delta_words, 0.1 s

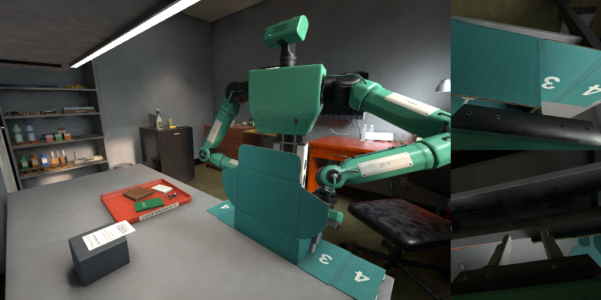R 39 447 877, -71 27 -66, 68 0 -73, 54. L 233 408 506, -34 88 -33, 69 0 -72, 3. Base. Camera 429, 0 23 97, 100 2 0

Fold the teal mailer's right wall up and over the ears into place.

R left 11 near 4 ccw 2 L right 6 down 3 away 5 ccw 3 tipleft 1 close 3 B500500500
